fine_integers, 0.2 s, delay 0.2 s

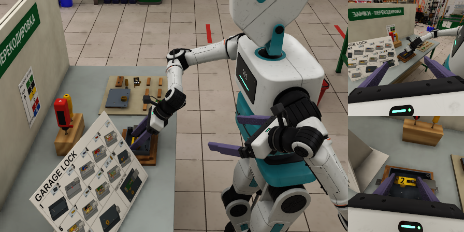R 534 -98 41, 62 -11 -78, -18 -98 0, 77. L 274 247 319, 53 -75 -41, -78 -62 13, 128. Base. Camera 573 1113 1043, -13 -80 -59, -99 16 0
53435,-9764,4082,28934,-2615,10229,7667,27429,24719,31919,20623,-8914,12442,12800,0,0,0

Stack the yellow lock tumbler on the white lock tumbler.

53459,-9780,3854,28934,-2617,10224,9167,27423,24720,31921,20623,-8914,12443,12800,-2,2,2
